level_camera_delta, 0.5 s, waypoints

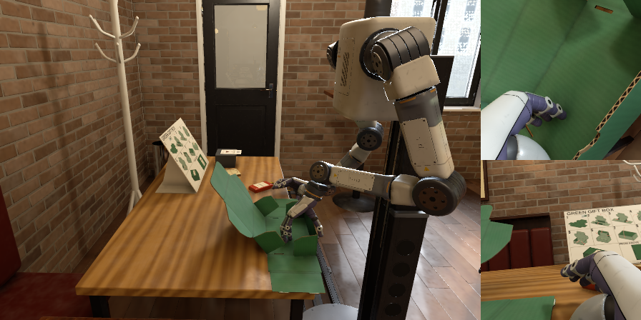R 196 599 1254, -70 42 -58, -69 -62 37, 96, tips 15 -12 123, 21 103 125, 4 106 125, -13 107 121, -27 101 104. L 210 579 905, 20 93 -31, 94 -27 -20, 93, tips 15 8 123, 26 -95 127, 4 -106 125, -13 -107 122, -28 -104 102. Base. Camera 1413, 0 33 95, 100 0 0

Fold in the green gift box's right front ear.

R500500500t500501500i500502499m500499500r500500500l499503498 L504498500499501497503t500503501i496490498m500500500r500500500l500500500 B500500500
